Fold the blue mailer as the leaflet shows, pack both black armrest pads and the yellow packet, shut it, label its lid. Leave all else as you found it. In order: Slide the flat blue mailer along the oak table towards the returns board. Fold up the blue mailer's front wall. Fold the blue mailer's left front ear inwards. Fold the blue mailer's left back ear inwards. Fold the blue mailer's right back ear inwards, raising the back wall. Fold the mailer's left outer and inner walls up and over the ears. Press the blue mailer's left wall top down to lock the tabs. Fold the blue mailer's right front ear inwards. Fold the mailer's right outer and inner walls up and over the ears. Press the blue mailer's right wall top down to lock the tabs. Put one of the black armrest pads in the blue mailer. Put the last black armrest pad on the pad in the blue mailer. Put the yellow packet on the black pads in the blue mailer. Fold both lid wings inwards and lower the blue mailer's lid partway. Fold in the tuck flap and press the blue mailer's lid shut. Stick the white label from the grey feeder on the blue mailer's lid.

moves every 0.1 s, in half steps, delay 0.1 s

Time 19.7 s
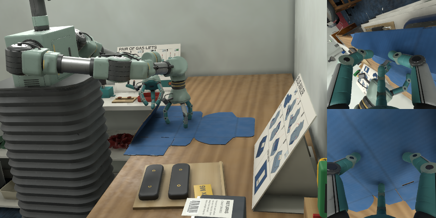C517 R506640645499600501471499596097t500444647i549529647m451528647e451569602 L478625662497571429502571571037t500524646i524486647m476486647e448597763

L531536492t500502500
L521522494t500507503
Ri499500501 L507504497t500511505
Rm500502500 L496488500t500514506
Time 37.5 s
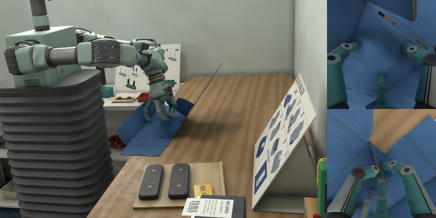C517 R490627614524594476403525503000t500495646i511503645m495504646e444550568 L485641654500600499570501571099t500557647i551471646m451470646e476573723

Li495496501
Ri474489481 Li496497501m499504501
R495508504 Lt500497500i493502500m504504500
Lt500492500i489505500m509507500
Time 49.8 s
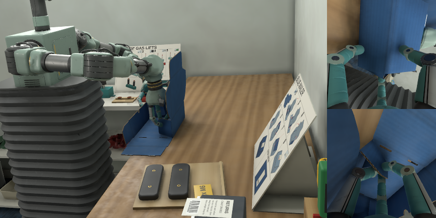C517 R486631618508600504405506531000t500495645i510502644m495503646e440557560 L478628674510548413545419461082t500549646i542475647m457475647e435585782

L504508488514548492500
L502506495516546487500
R496510500 L502504499516544485500i499501500m502501499
L503504501514544481500t500495500i494503500m505503499
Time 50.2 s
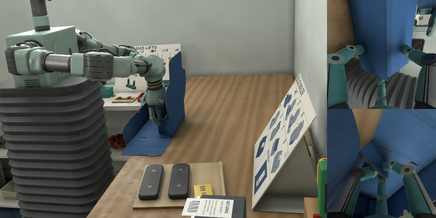C517 R486631618508600504405506531000t500495645i510502644m495504646e440557560 L479630673490554417528421445084t500552647i542475647m457476647e442586776

L503502503511544480500t500492499i492505499m507504499
L505502502510542477500
L511502500508536473500t500492499i495505499m507502499
L517502495506526463500t500492499i496506499m507502499
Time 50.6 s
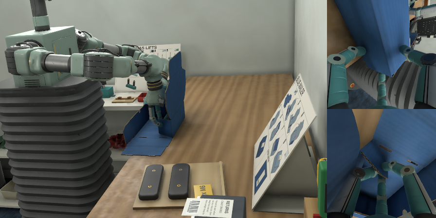C517 R486631618508600504405506531000t500495645i510502644m495504646e440557560 L479630674477561424504423436075t500549647i537476646m461479646e448585771

L519502492505516464500i499507500m505502500
L512500493502508473500t500495500i502505501m504501500
Lt500497500i502502501
Li502501501m503501500
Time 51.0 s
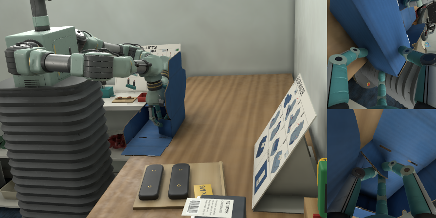C517 R486631618508600504405507531000t500495645i510502644m495503646e440557560 L482631674481567428485426435072t500547646i534478646m460478647e449584771

Lt500498500i503501500m503500500
Li503501500
L501502493504500498500t500493499i497504499m509503498
L503502490509500496500
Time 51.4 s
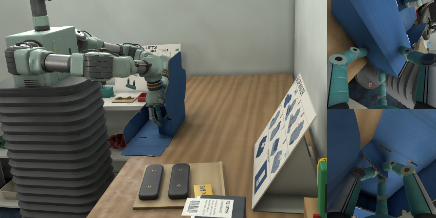C517 R486631618508600504405507531000t500495645i510502644m495503646e440557560 L482631674481567428484426435074t500548647i535478646m459478647e449583771

L503502490517500493500i495505499
L504502488519500494500i496504500m510504499
L504502488523500493500
L504502490525500492500
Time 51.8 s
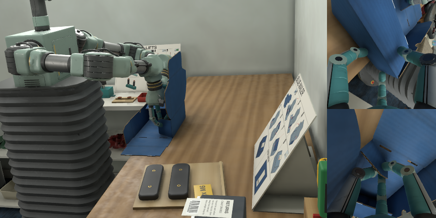C517 R486631618508600504405507531000t500495645i510502644m495503646e440557560 L482631674482573434482431430070t500544646i533479646m459479646e451582769

L502504488529500491500
L501506487535500490500
L501508487540500488500
L501508487547498487500
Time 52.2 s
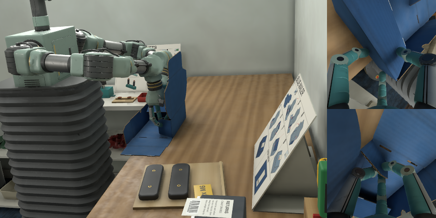C517 R486631618508600504405507531000t500495646i510502644m495503646e440557560 L483632673486585449478447418067t500542645i531481646m460480646e458577763

L500508489548498485500
L498508490549498487500
L497506493545500488500t500494500i496503499m505504499
L496506495543500489500t500493500
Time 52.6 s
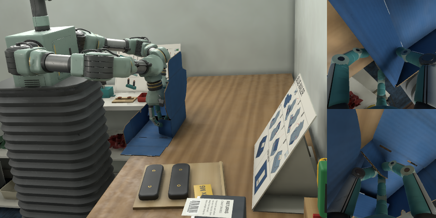C517 R486631618508600504405507531000t500495645i510502644m495503646e440557560 L483633672492595470476469408061t500542645i531482646m468481646e464573756

L497504497540500488500i496503499m505503499
L497504497539498489500t500495500i496503500m505503500
L497504497533498491500t500495500m504503500
L499504498527500493500t500495500i496502500m504503500
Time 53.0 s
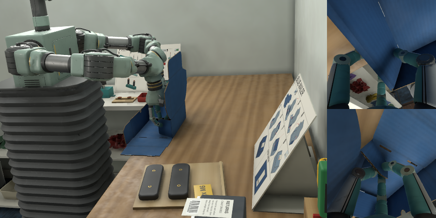C517 R486631618508600504405507531000t500495645i510502644m495503646e440557560 L483634672499600496475496403049t500535645i526485645m473484645e472567742

L500504500521500494500t500495500i496503499m504503499
L499502503516500496500i496503499m505504499
Lt500496500i496503499m505504499
L500500504i496502499
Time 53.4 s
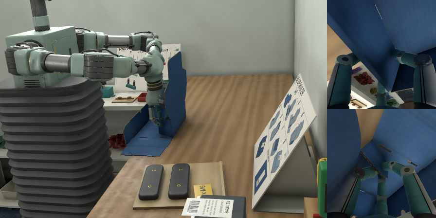C517 R486632617508600504405506531000t500495645i510502644m495503646e440557560 L483635673502600508475509404041t500531645i523487645m476486645e475565737

L500498504502500499500t500496499m504503499
L499498503502500499500t500495499i496503499m504503499
L499496503t500495499i496503499m504503499
Lt500495499
